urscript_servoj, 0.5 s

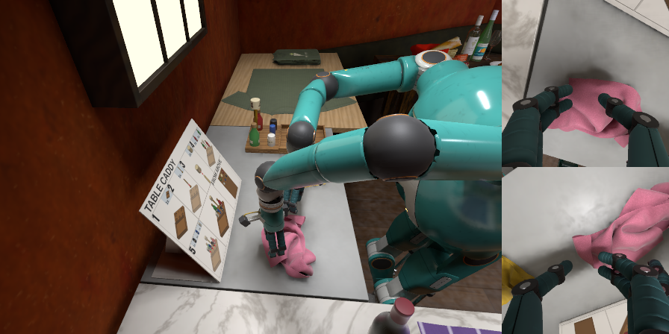R joints 95 20 -73 81 82 -87 14, 448 83 88, 1 2 -100, 39 92 2, 36, tips 0 -27 146, 12 26 147, -12 26 147. L joints 118 53 -127 91 -64 51 -24, 511 217 59, -2 2 -100, 36 -93 -2, 36, tips 0 27 146, 12 -26 146, -12 -26 147. Torso joints 463. Base. Camera 484 719 711, 11 -78 -61, -99 -11 -4
servoj([1.6660, 0.3423, -1.2724, 1.4150, 1.4359, -1.5264, 0.2384]) # right
rq_move(182) # right
set_thumb([0.000, -0.027, 0.146]) # right
set_index([0.012, 0.026, 0.147]) # right
set_middle([-0.012, 0.026, 0.147]) # right
servoj([2.0527, 0.9169, -2.2142, 1.5921, -1.1156, 0.8899, -0.4113]) # left
rq_move(182) # left
set_thumb([0.000, 0.027, 0.146]) # left
set_index([0.012, -0.026, 0.146]) # left
set_middle([-0.012, -0.026, 0.147]) # left
set_torso([0.463])
set_base([0.000, 0.000, 0.0000])

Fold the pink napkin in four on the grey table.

servoj([1.6492, 0.3697, -1.2893, 1.5539, 1.3120, -1.4962, 0.7077]) # right
rq_move(181) # right
servoj([2.0005, 0.9108, -2.1749, 1.5718, -1.1683, 0.9028, -0.3876]) # left
set_middle([-0.012, -0.026, 0.146]) # left
